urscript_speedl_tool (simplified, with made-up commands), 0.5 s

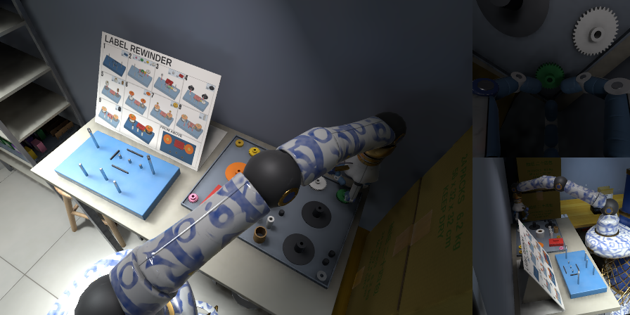R 348 709 441, 0 100 0, 34 0 94, 28, tips 0 -22 133, 19 11 133, -19 11 133. Camera 756, 3 79 61, 100 -4 0

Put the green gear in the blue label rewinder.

speedl(in_tool([0.000, 0.000, 0.017, 0.00, 0.00, 0.00]), a=5)
rq_move(205)
set_thumb([0.000, 0.000, 0.000])
set_index([0.000, 0.000, 0.000])
set_middle([0.000, 0.000, 0.000])
